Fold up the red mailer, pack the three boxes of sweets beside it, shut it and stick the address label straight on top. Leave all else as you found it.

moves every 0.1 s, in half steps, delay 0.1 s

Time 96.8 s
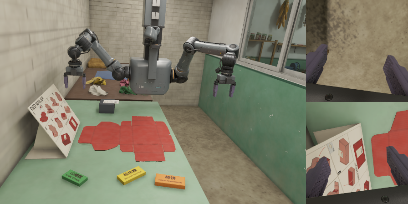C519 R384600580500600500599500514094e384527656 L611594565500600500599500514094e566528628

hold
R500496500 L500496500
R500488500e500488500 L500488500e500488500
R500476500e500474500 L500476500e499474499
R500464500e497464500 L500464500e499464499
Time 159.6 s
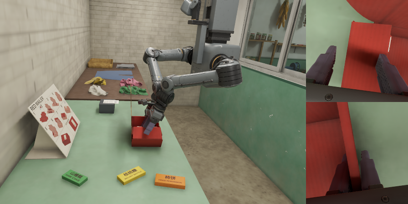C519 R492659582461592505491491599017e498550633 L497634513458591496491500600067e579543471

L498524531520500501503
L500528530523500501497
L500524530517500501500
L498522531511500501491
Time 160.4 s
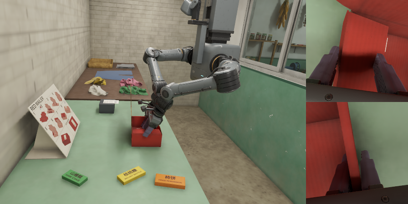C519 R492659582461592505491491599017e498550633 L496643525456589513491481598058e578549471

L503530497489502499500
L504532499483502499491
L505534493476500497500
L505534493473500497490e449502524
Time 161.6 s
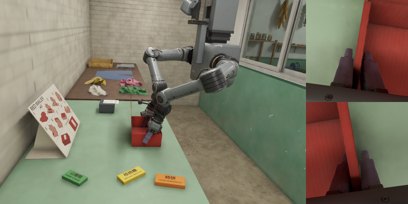C519 R492659582461592505491491599017e498550633 L496654519458590488491510599017e566552477

L503516495
L503524495
L504528496
L506530495
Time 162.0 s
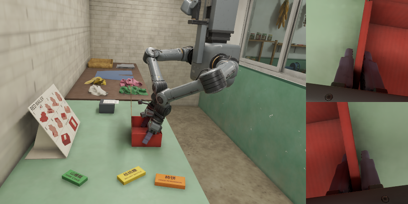C519 R492659582461592505491491599017e498550633 L496655519458590487491510599017e566552477

L506530497
L506532497
L506536497
L506540497
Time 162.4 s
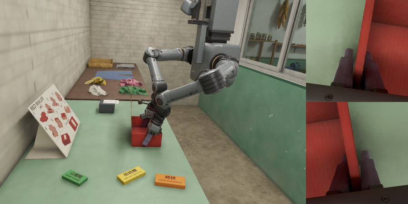C519 R492659582461592505491491599017e498550633 L496657519459590488491509599017e565553477

L504538496
hold
L503532497
hold
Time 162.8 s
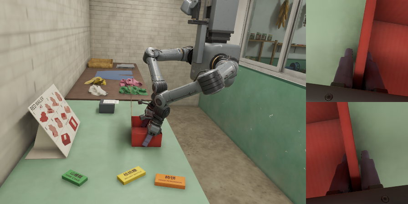C519 R492659582461592505491491599017e498550633 L497658519461591488491509599017e564554478

hold
R497506505507500510510 L503522497494502505510
R496502504507498510509 L504514499494500505509
R494498505 L504504499
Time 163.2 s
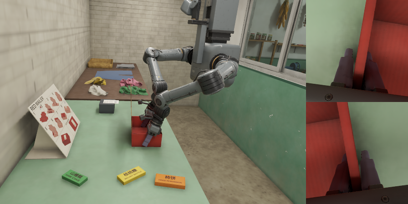C519 R492659582461592505491491599017e498550633 L497658519461591488491510599017e564554478

R494494505504498510521 L504496499493500507521
L503496497
R498500504505500506500
hold
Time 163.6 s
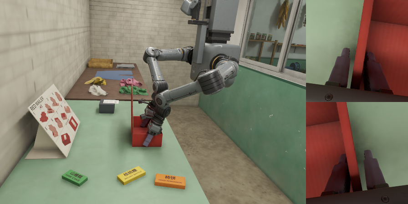C519 R491657582458591505490490599026e499549632 L497657518460591486490511599026e564553478

hold
hold
hold
hold
R503480497496498501504 L505480503504498502504
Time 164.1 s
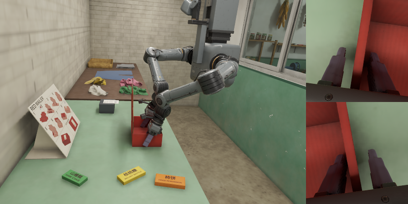C519 R491657582457590507490488599038e499549631 L497657518459590485490512599038e564553478

R505454493493498501508 L510454508510498502508e525474486
R502430493490498501500e490446525 L507428507511498503500e532462482
R505414493489498499500e491432529 L507414505510498502500e533460483
R504408499490498498500e500414527 L508408503510498502500
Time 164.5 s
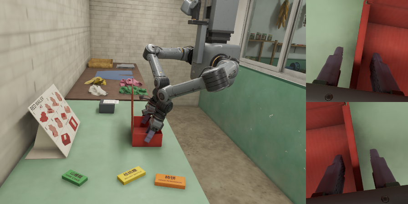C519 R492648581457590501489493599046e498543634 L499648520459590489489507599046e569549475

R504414504493498498500e504420526 L509414495507500499503
R499434525499492499500e496440547 L514440471505502490500
R490458549503484497497e488460567 L523470445504504480506
R485480570509476495500e484470584 L528496418504508472500
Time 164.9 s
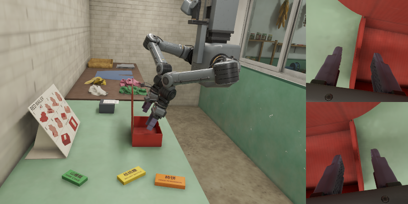C519 R492630583458591495485498599046e497526642 L501630517460592494489501599049e578541472

R479494584510472493500e487480593 L532514398502510466506
R475500589512470495500 L537522389502510463500
R477502591513470494497 L537522389502510463507
R477500591513470494500 L534524389500510470500
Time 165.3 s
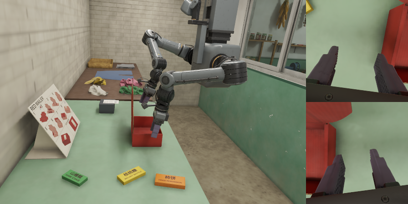C519 R488627601463593494465492593043e494521662 L508632497483599499496500600061e584540470

R475500592513468494500 L530526390500510479508
R477500591512468495500e514490600 L530530390499508487500e507504499
R475500589512470495497e519502602 L527532390499508496508e513506496
R477500588513470494500e521524607 L523532394499508501500e512510495
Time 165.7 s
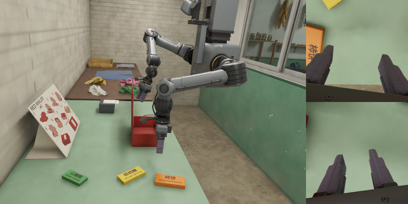C519 R482627621468595494444486581040e496519685 L516637472500600501503499600076e584541470

R478500589513470494500e526534603 L522532399499508501504
R482500576509474495500e528532588 L517524417497508500500
R484500557507480496500e523526565 L512518441
R490500531e511518530 L507510469500502500500
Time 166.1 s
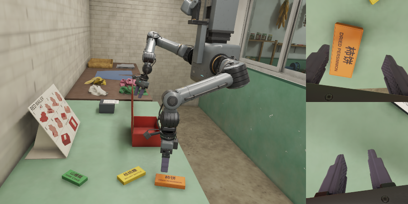C519 R478627639473596496427483566037e501525707 L521644451500600500509500600088e585543469

hold
R500500500 L499500499
hold
L501504501
